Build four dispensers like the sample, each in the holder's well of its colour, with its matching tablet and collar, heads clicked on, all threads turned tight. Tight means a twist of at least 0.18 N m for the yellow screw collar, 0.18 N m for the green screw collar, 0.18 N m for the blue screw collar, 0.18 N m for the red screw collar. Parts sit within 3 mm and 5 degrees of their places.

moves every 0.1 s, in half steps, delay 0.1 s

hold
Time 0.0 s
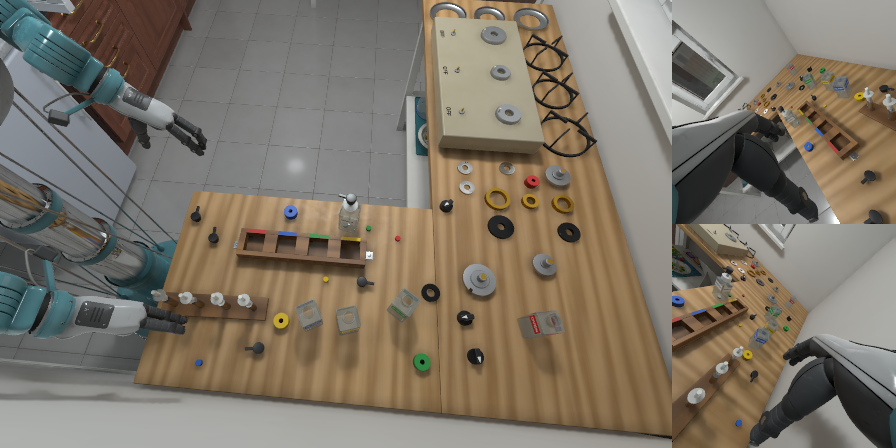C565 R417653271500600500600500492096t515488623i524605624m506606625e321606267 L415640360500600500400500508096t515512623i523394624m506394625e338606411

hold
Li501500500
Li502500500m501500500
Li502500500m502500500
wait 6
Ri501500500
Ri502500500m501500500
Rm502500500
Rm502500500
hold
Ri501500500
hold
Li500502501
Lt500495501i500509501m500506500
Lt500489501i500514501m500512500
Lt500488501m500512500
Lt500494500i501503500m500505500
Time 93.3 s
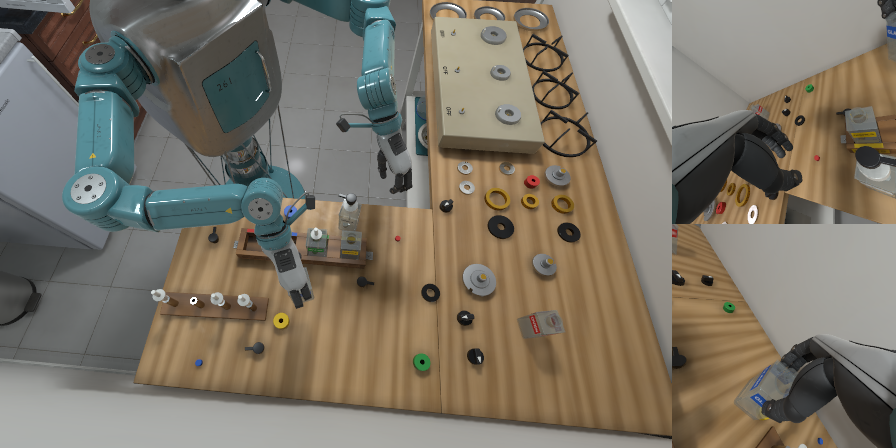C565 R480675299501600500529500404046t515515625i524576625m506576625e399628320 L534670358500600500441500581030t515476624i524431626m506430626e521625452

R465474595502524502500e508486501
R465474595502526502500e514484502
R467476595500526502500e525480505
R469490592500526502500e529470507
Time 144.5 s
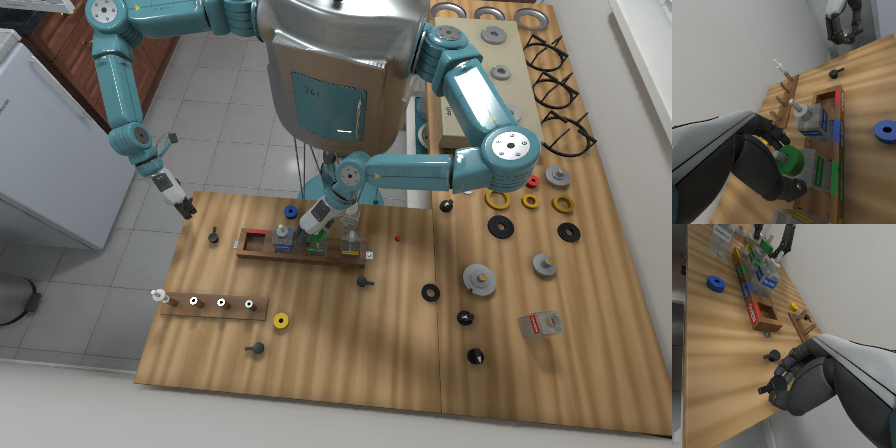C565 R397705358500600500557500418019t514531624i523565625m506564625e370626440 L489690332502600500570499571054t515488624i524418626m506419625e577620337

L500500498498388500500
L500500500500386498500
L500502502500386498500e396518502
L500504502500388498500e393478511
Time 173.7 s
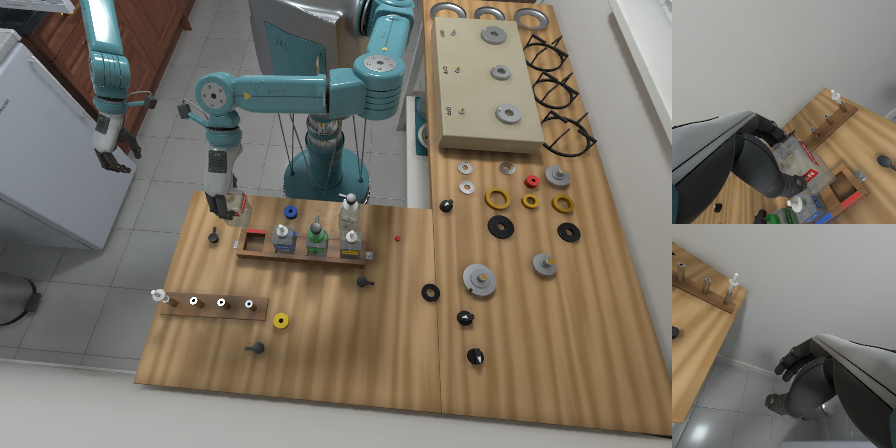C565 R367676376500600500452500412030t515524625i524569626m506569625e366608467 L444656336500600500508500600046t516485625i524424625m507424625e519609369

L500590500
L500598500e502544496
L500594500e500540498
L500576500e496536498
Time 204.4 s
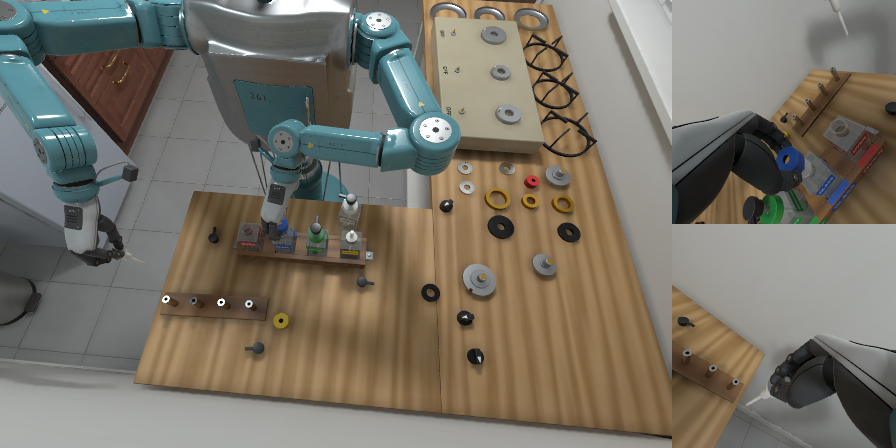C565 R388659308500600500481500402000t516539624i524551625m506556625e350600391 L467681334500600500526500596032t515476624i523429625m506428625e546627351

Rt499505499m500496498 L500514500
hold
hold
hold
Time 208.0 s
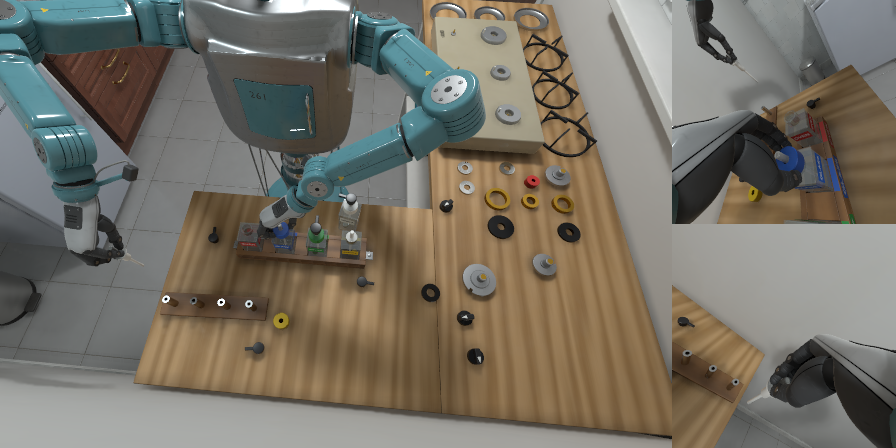C565 R389658308500600500481500402000t515538624i524551625m506556625e350599391 L467689334500600500593500537032t514476624i523429625m506429625e552607355

L500502498500546500500
L502502500500546500500
L502502502500548500500
L500502502500562498500
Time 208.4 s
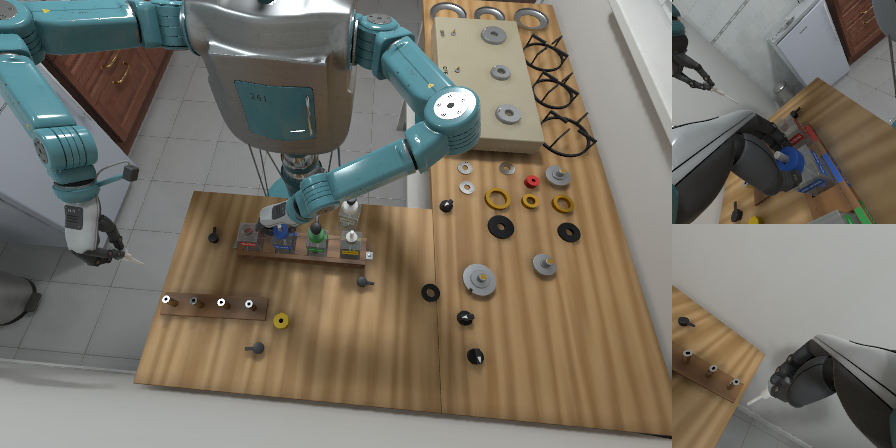C565 R389658308500600500481500402000t515539624i524551626m506556625e350599391 L467690334500600500600500499032t514476624i523429625m506429625e554615354

L502502500500584498500e464552482
L502502500500600500500
L500502500500610500500e415534476
L500504500500614500500
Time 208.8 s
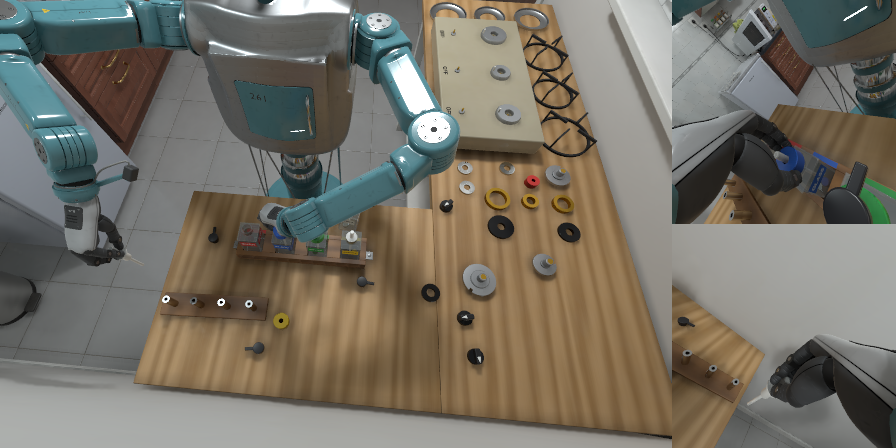C565 R389659308500600500481500402000t515539624i524551626m506556625e350599391 L467690334499600500580500439032t514476624i523429625m506429625e547626351

L500502500500616500500e387512483
L500502500500616498500
L500504498498616498500e391498501
L500502500498608498500
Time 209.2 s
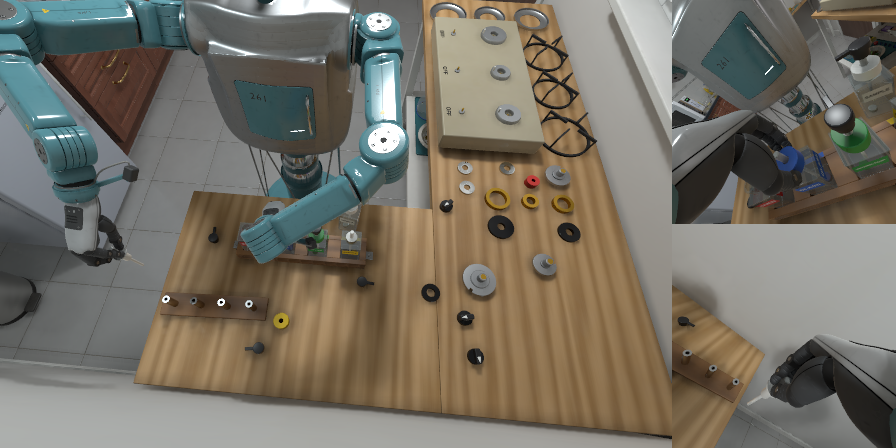C565 R389659308500600500481500402000t515539624i524551626m506556625e350599391 L467690334499600500517501401032t514476624i523430625m506429625e524629347

L500502500498590498500
L500502500498566498500t501486497i500508498m500507498
L500502500500536498500t500498500i500501500m500501500
L500502500500516498500t500501500i500499500m500499500
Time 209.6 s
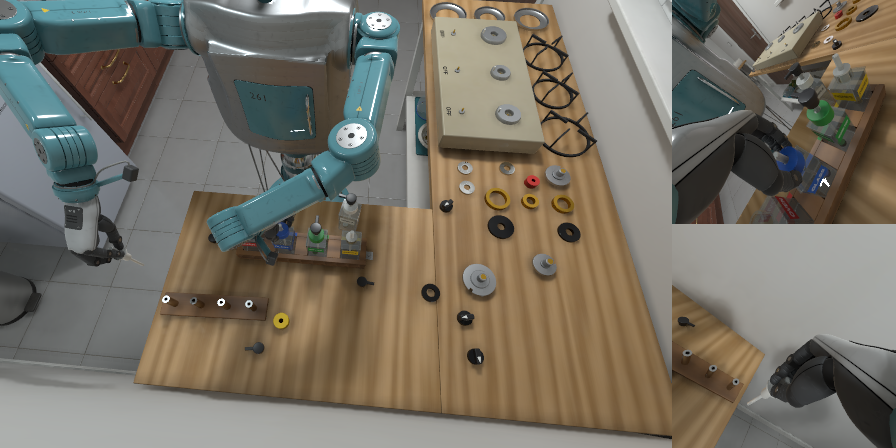C565 R389659308500600500481500402000t515539624i524551626m506556625e350599391 L467690334499600501450500413032t515477624i523430625m506429625e510628348

L500502500498508498500t500501500i499498500m500498500
Lt499501500i499498500m500498500
Lt499502500i500498500m500497500
Lt500508500i500493500m500493500
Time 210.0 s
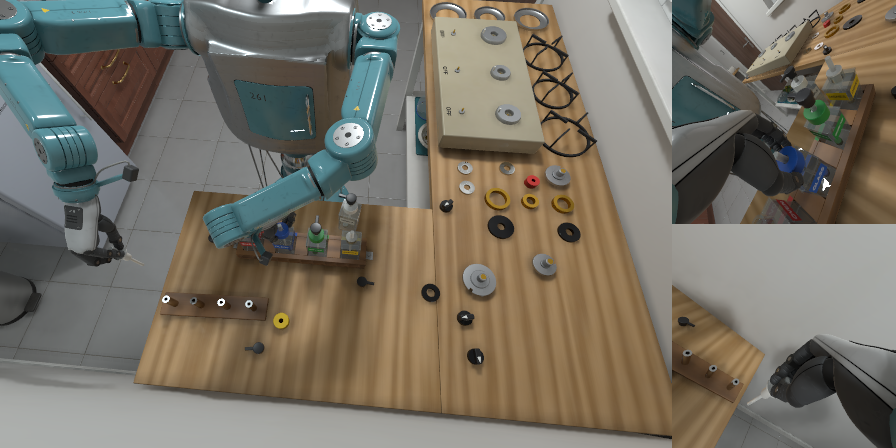C565 R389659308500600500481500402000t515539624i524551626m506556625e350599391 L467690334499600500446500416037t515479624i522427625m506426625e509628349

Lt500509500i501492500m500493500
hold
hold
L500500500500474500500e510498497
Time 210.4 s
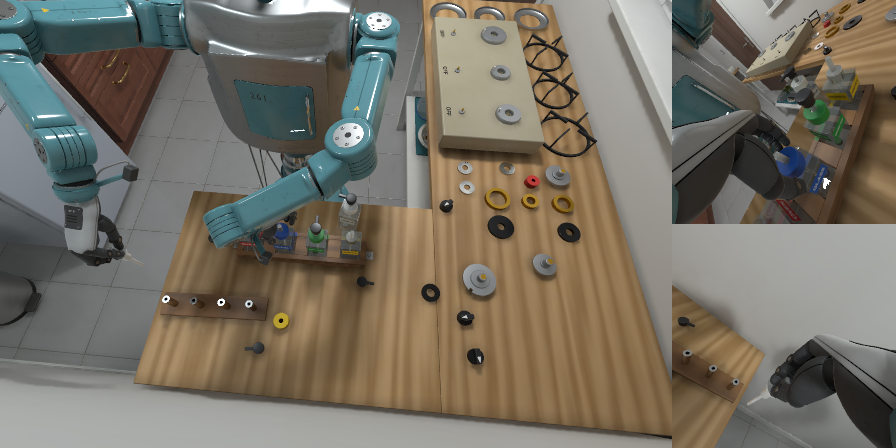C565 R389659308500600500481500402000t515539624i524551626m506556625e350599391 L467690334500600500446500416053t515487624i523419625m506419625e509628349

L500500502500442500500
L502500502500414500500e555504491
L502500500500398500500
L500500500500390502500e598502496
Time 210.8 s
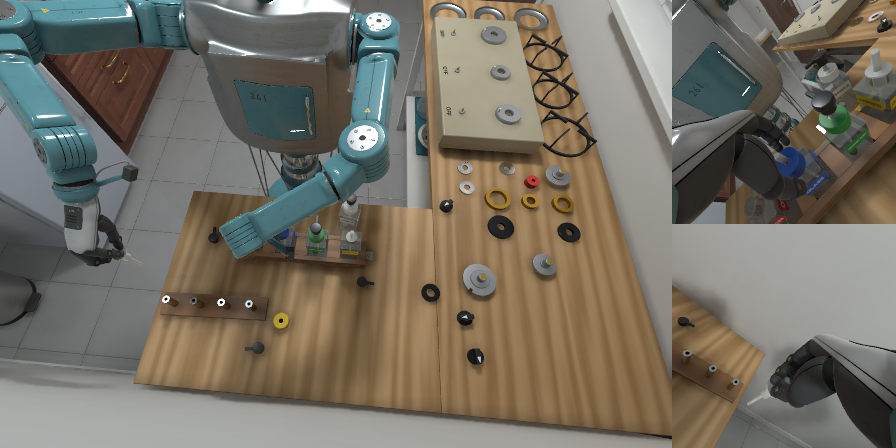C565 R389658308500600500481500402000t515539624i524551626m506556625e350599391 L467690334500600499491499400054t515488624i523419625m506419625e515629348

L500500500502388502500
R500500500 L500498500502388502500e608492511
L500498500500388500500
L500500500500386500500e593470523
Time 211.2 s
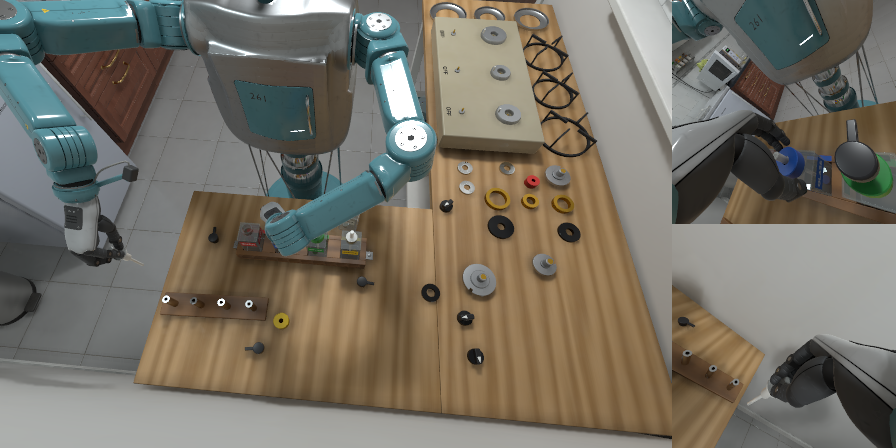C565 R389659308500600500481500402000t515539624i524551626m506556625e350599391 L467690334500600500568499426054t515488624i523419625m506419625e537628348

L500500500500390502500
L500498500500412504500
L500498502500434502500e524450513
L500500500500444500500e497428508
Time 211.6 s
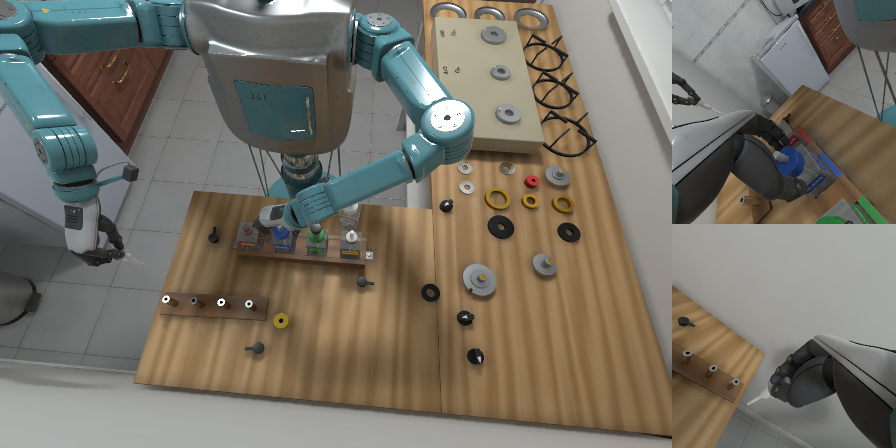C565 R389659308500600500481500402000t515539624i524551626m506556625e350599391 L467690334500600500600500490054t515488624i523419625m506419625e553621353

L498500500500446500500
L500498502500450500500e479436507
L500500504502454500500e498478504
Re500500500 L500500500502454500500e516524500
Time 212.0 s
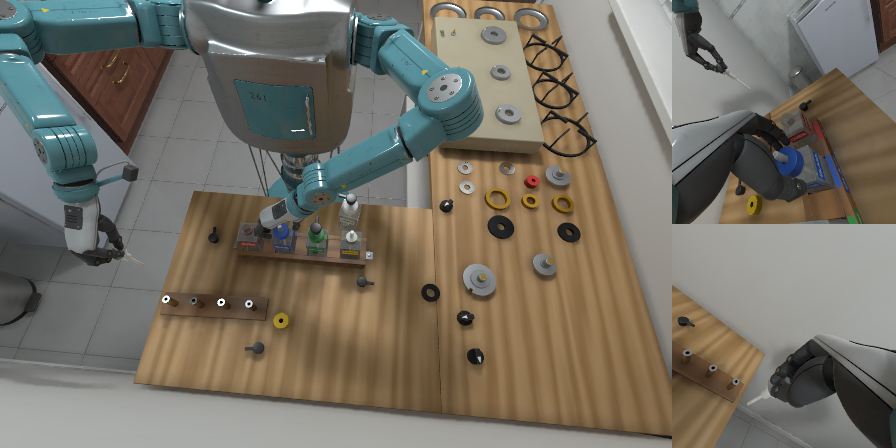C565 R388659308500600500481500402000t515539624i524551626m506556625e350599391 L467690334501600500597500524054t515488624i523419625m506419625e550606355

L500500498500454500500e524554497
L500500498498452500500
L500500498500434500500
L498498498500410500500
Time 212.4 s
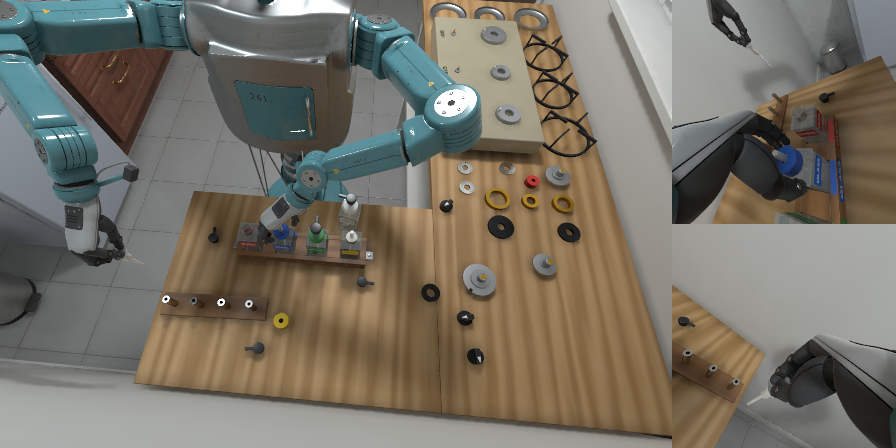C565 R389659308500600500481500402000t515539624i524551626m506556625e350600391 L467690334501600500580499560054t515488624i523419625m506419625e554613354

L498500500500396500500
L500500498498390500500e418522473
L500500498498388500500
L500500500500388500500e399520482
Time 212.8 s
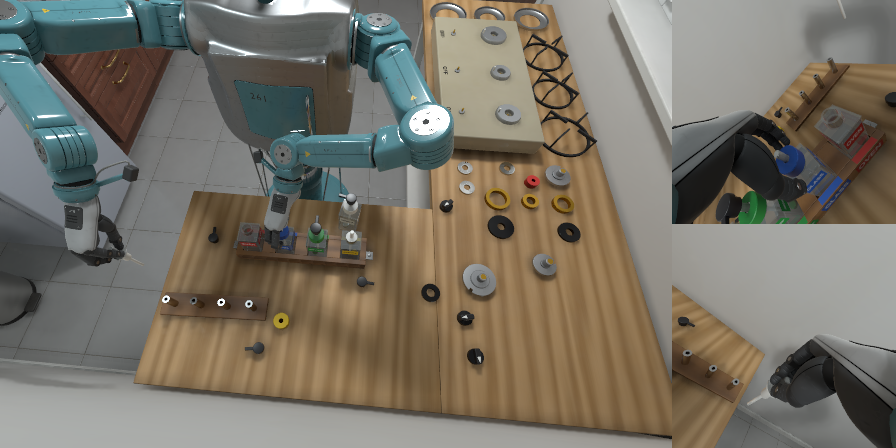C565 R389659308500600500481500402000t515539624i524551626m506556625e350599391 L467690334500600501525499597054t515488624i523419625m506419625e543620350

L500502502502388498500
L500502502502388498500t501498500i500501500m500501500e405516495
L498502502502400498500t501497500e416486502
L498500502500420498500t501490499i500504500m500504499e434474506
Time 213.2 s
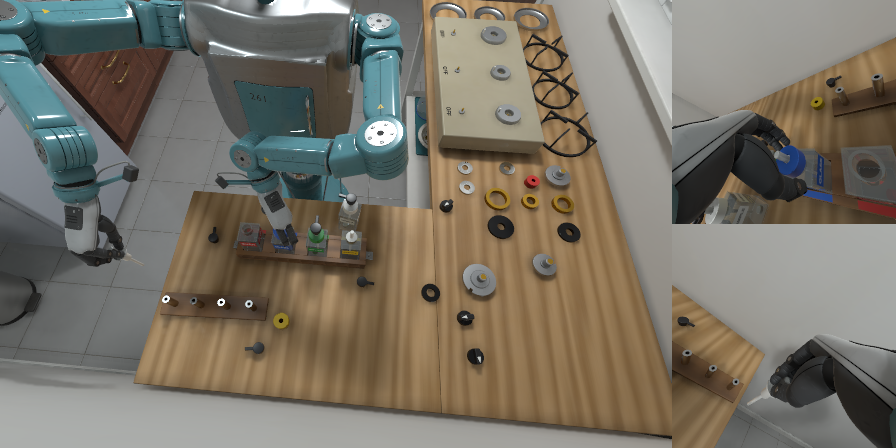C565 R389659308500600500481500402000t515539624i524551626m506556625e350599391 L467690334499600501437499578053t515487624i523419625m506419625e523625347

L500498500500448498500t500497500m500503500
L500500500500476500500t500494500i500508500m500507500e484496502
L500502500500492500500t500491500i500512500m500511500
L500500500500496500500t500496500i500505500m500505500
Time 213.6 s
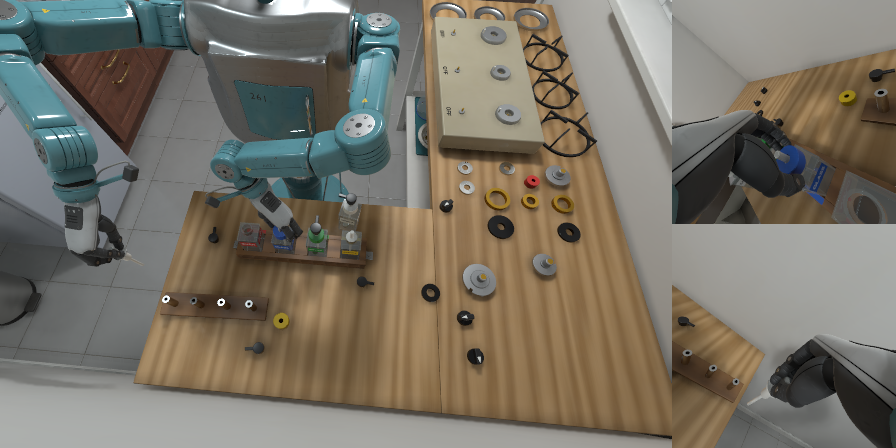C565 R389659308500600500481500402000t515539624i524551626m506556625e350599391 L467690334500600500415500553039t515480624i523426625m506425625e514622348

L500500500t500491498i500503499m500502499
L500500500500498500500t501481495i499507498m500505498
Lt502475493i499511498m500509497
L500500500t502478494m500510497
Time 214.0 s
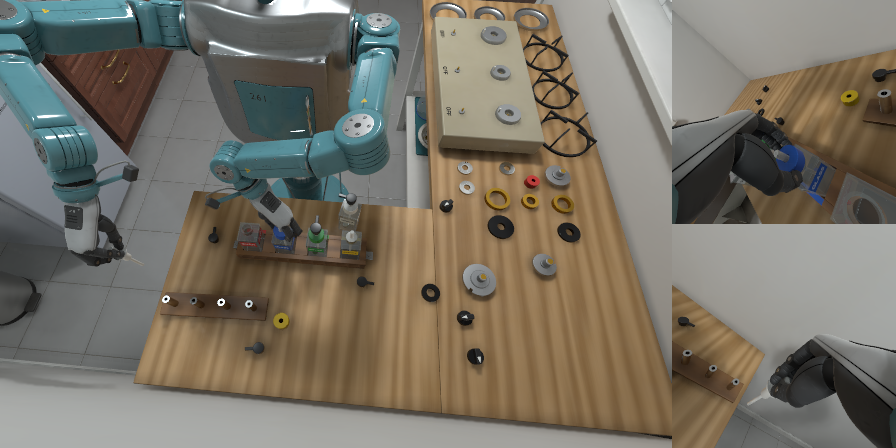C565 R389659308500600500481500402000t515539624i524551626m506556625e350599391 L467690334500600500414500551033t515476624i524428625m506428625e513622348

Li498514497m499512497
L500500500500502500500t501485497i498510498m500509498
L500500500500520500500
L500500500500548500500t502484496
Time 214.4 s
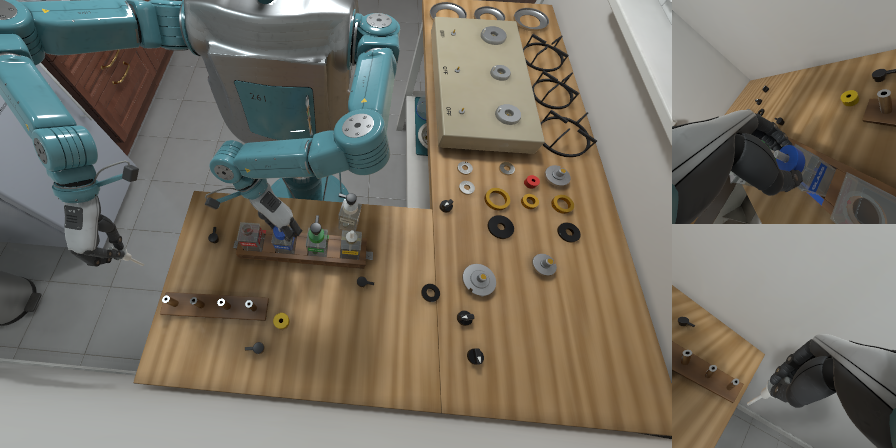C565 R388659308500600500481500402000t515539624i524551626m506556625e350599391 L466690334500600500415500553032t515476624i524429625m506429625e513622348

L502500500500576500500t502483496i499509498e542470499
L500500500500598500500
L500502500500610500500t501481495i499510498
L500502500500612500500t501478494i499511497m499510497e590472508
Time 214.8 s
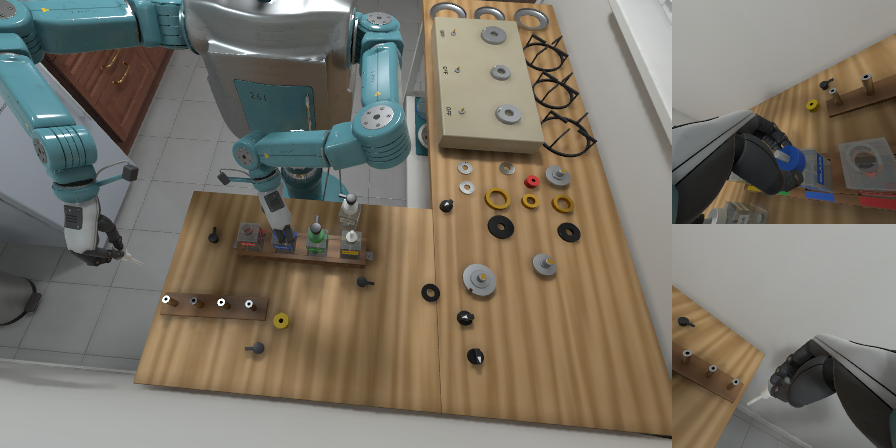C565 R388659308500600500481500402000t515539624i524551626m506556625e350599391 L466690334500600500461500592032t516477624i524429625m507429625e522617348

L500502500500612500500t501475493i499513497
L500502500502612500500t502475492m500511496e599480520
L500502502502612502500
L500502502500610502500e563472525
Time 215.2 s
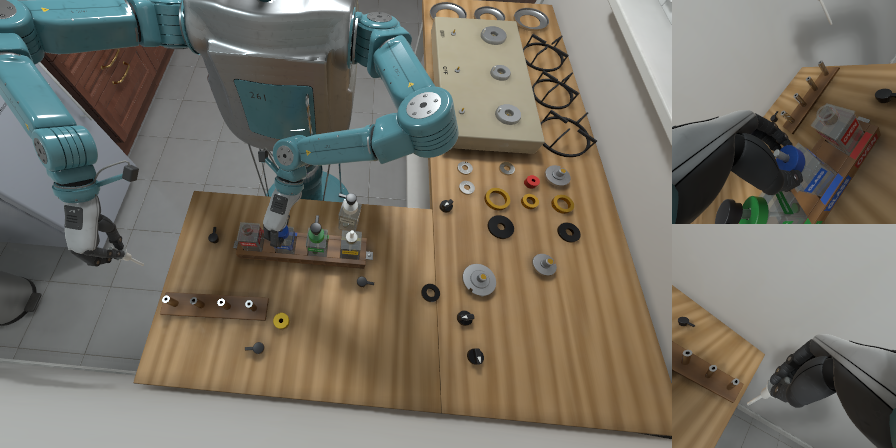C565 R389659308500600500481500402000t515539624i524551626m506556625e350599391 L467690334501600500543499590032t515476624i524429625m506429625e541612350

L500500500500586502500
L498500500500552502500
L498500500500532500500
L500502500502526500500t502481495i498511497m500509497
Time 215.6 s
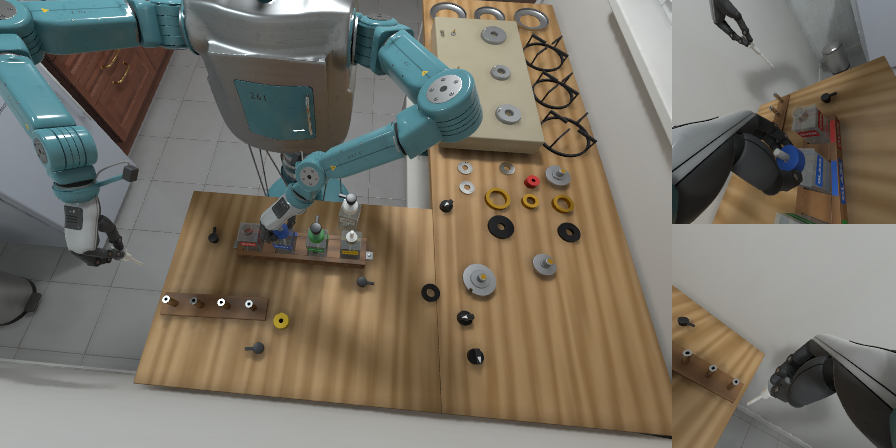C565 R388659308500600500481500402000t515539624i524551626m506556625e350599391 L467690334500600500584500554031t515476624i524429625m506429625e550606354

L498502500502526500500t502484496i498509498m500508498
L498502502500526500500
L500502502500526500500e466464504
L502502500500524500500t502481495i499510497e472472503
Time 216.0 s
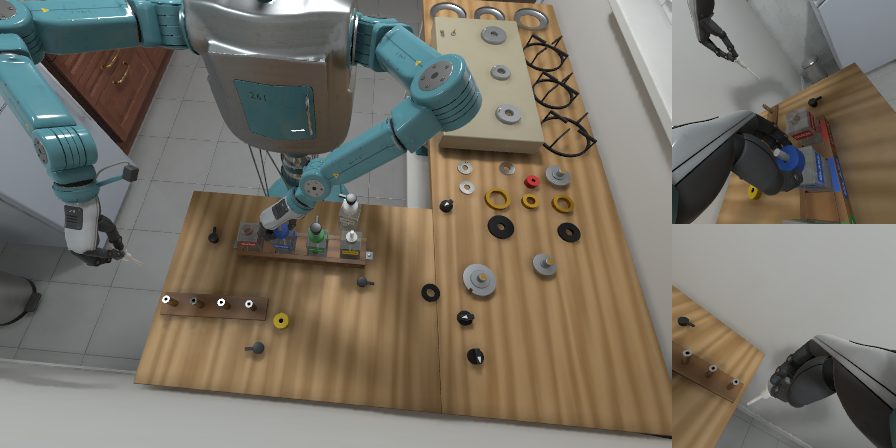C565 R389659308500600500481500402000t515539624i524551626m506556625e350599391 L467691334500600500593500537032t516476624i524429625m506429625e546600355

L498502498500526500500t502478494i499512497m500510497
L496502500500538500500t502475493i498513497m500511497
L500502500500548500500t501483496i498509498m500507498e567618488
L504502500500554500500t501481495i498510498m500508497e547616492
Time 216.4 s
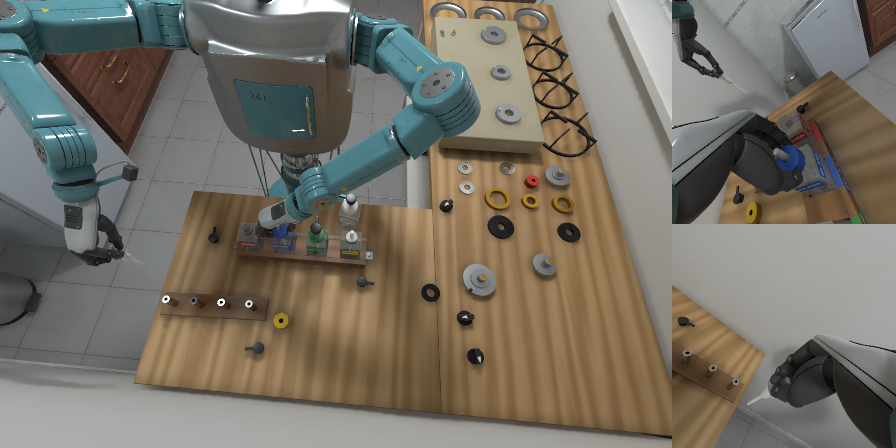C565 R388659308500600500481500402000t515539624i524551626m506556625e350599391 L466691334500600500599500513032t516476624i524429625m506429625e547603354

L502500502500556500500t502477493i499512497m500510496e519600494
L500502502500572500500t502475493i499513497m500511497
L500502500500596500500
L500502500500610500500
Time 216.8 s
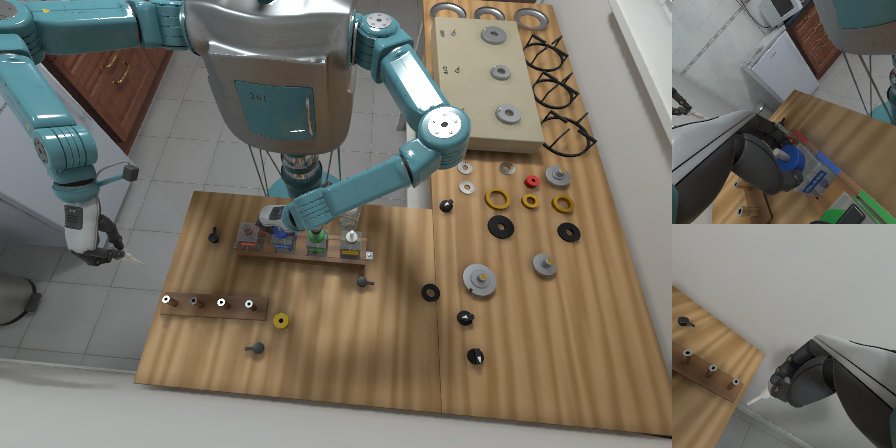C565 R389659308500600500481500402000t515539624i524551626m506556625e350599391 L467691334500600500594500465032t516476624i524429625m506429625e552624352

L500502500500614500500
L500502502500614500500e393512482
L500502502498614500500
L500502500498614500500e391488497
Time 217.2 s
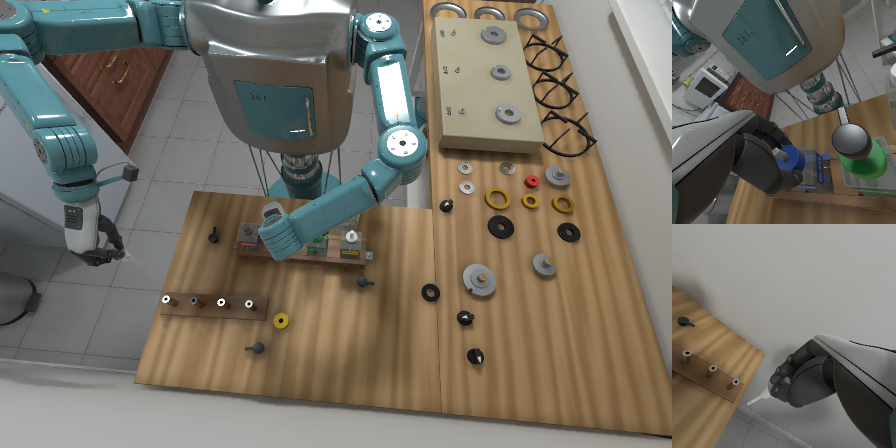C565 R389659308500600500481500402000t515539624i524551626m506556625e350599391 L467691334499600500546501411032t516476624i524429625m507429625e533631348

L500502500498612498500
L500502500498598496500
L500502500498578496500t502479494i498511497m500510496e444488507
L502502498498550498500t501491498i499505499m500504499
